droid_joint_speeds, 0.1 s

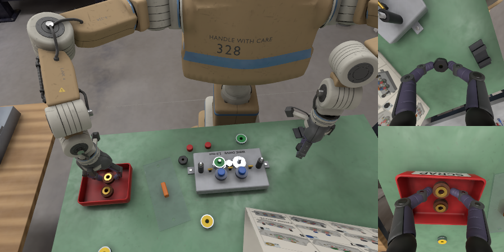R joints 111 51 -129 85 -67 14 28, 411 -445 21, -1 0 -100, -10 100 0, 36, tips 0 -26 146, 0 26 146. L joints 115 18 -109 114 -70 15 157, 341 152 88, 0 0 -100, -88 48 0, 25, tips 0 21 146, 0 -21 147. Torso joints 484. Base. Camera 702 -147 731, -56 -5 -82, -3 100 -5

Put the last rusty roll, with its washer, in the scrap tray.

[0.21, 0.02, 0.08, 0.17, -0.23, 0.04, 0.09, 0.62, 0.000, -0.016, 0.000, 0.000, 0.012, 0.000, 0.00, 0.00, 0.00, 0.00, 0.00, 0.00, 0.00, 0.92, 0.000, 0.000, 0.000, 0.000, 0.000, 0.000, 0.000, 0.000, 0.000, 0.00]
